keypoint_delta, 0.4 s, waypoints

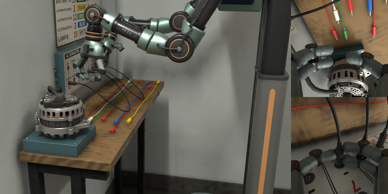R -208 371 1638, -26 87 -42, -16 -47 -87, 7, tips 0 -13 128, 12 12 130, -12 11 130. L -202 331 1252, -13 99 -9, 85 7 -51, 19, tips 0 19 130, 12 -17 130, -12 -17 131. Base. Camera 501, 0 30 95, 100 -1 0

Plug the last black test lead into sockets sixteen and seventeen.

R488499502498497495500503507t500514490i500488494m500487493 L498501500505500498497500503t500500500i500500500m500500500 B500500500
